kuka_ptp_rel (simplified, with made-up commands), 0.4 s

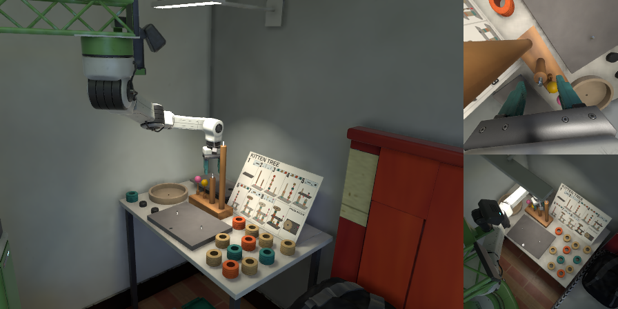R joints -66 65 81 42 -66 -78 -61, 809 393 935, 0 1 -100, -99 10 0, 58. Torso joints 592. Base. Camera 248 -1079 1541, 39 87 -31, 92 -40 4

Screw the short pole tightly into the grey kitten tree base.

PTP_REL {A1 3.78, A2 -2.72, A3 -1.77, A4 -8.51, A5 0.95, A6 4.68, A7 4.26}
